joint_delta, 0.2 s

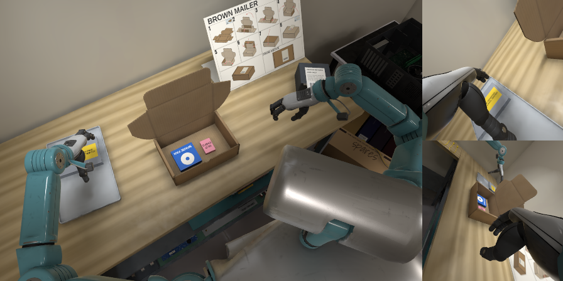R joints 56 61 -27 121 91 -74 -18, 473 -222 153, 12 8 -99, 44 89 12, 43, tips 15 18 124, 21 76 125, 4 75 125. L joints 82 65 -61 85 81 -62 0, 609 405 112, -1 -1 -100, -96 29 0, 96, tips 15 27 114, 21 -120 115, 4 -121 116. Torso joints 209. Base. Camera 90 194 913, 46 -18 -87, -40 -92 -1

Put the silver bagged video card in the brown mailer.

R500500500499500500499501t500500500 L509454498376448513522500t500500500i500500500m500500500 B500500500
